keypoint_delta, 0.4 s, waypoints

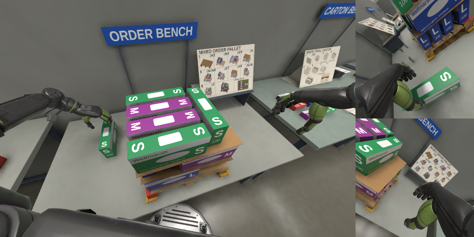R 346 277 250, 0 100 0, -32 0 95, 68, tips 15 5 125, 21 88 126, 4 88 125, -13 89 122, -28 91 109. L -417 496 412, 0 100 0, -96 0 -29, 68, tips 15 -5 125, 21 -88 126, 4 -88 126, -13 -89 122, -27 -90 108. Base. Camera 655, 0 73 68, 100 0 0

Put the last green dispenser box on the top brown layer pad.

R500500500502500495499500504t500500500i500500500m500499500r500500500l501500500 L503530499495501500504501501t500500500i500500500m500500500r500500500l500500500 B500500500
